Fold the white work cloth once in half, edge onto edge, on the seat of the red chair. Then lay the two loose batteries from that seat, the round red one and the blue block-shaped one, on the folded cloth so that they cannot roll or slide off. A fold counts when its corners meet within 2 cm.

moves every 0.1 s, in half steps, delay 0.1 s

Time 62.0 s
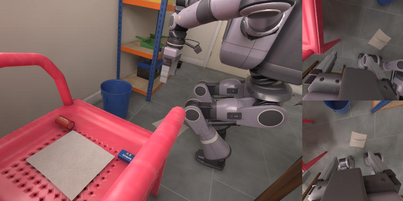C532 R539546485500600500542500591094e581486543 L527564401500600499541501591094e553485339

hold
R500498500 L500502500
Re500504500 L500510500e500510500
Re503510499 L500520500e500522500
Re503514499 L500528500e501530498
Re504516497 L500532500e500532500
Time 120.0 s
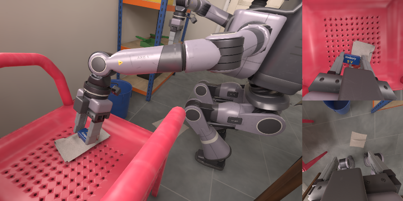C532 R538546485500600500542500591094e582493542 L461588326478593471423502564051e542518347

L454538509500510504500
L476544505501506503500
L492540502
L500532500
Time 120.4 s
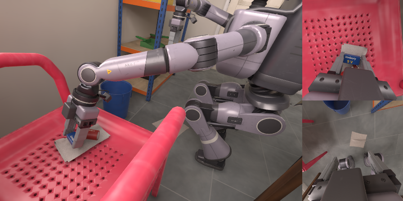C532 R538546485500600500542500591094e582493542 L455597327475593472426500567051e536523355

L500522500500502500511
L500510500
L500504500500500500500
hold
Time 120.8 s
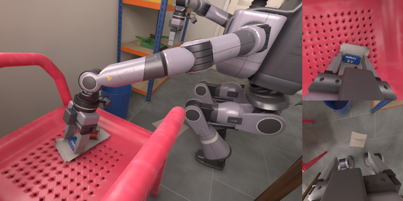C532 R538546485500600500542500591094e582493542 L455600327475593472427500568062e535525357

hold
hold
hold
hold
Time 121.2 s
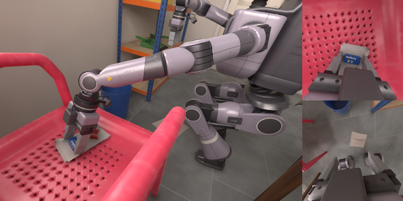C532 R538546485500600500542500591094e582493542 L455600327475593472426500568062e535525357

hold
L500482500
L500460500
L503438502
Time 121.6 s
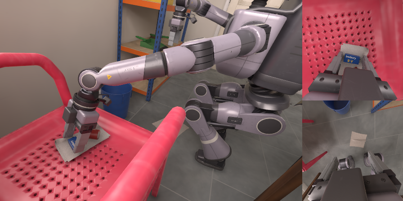C532 R538546485500600500542500591094e582493542 L455596327475593472426500568062e536523355

L510424508500500500516
L527422526
L543428542500500500531
L547440547
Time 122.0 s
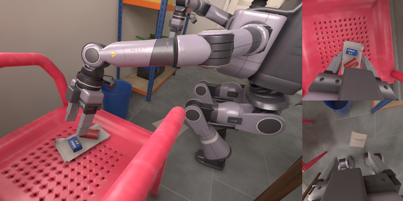C532 R538546485500600500542500591094e582493542 L460580333475593473426500568079e544515344

L545452543500500500515
L537466537
L528476527
L515488515
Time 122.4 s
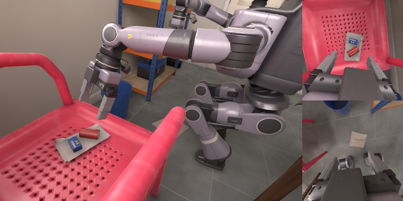C532 R538546485500600500542500591094e582493542 L468571341474593472426500568094e551513338

hold
hold
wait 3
L499502502
hold
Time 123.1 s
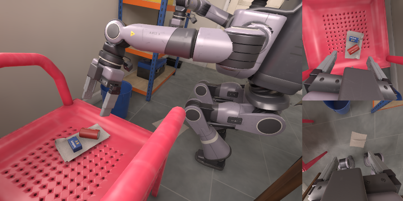C532 R539546485500600500542500591094e582493542 L468571342475593473426500568094e551513338

L500500500
hold
hold
hold
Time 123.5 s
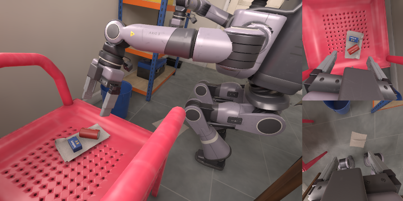C532 R538546485500600500542500591094e582493542 L468571342475593473426500568094e551513338

hold
hold
hold
hold
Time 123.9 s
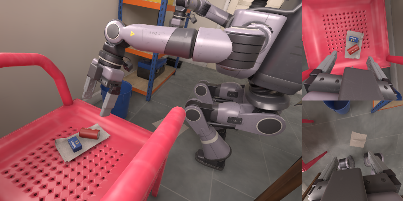C532 R538546485500600500542500591094e582493542 L468571342475593473426500568094e551513338

done
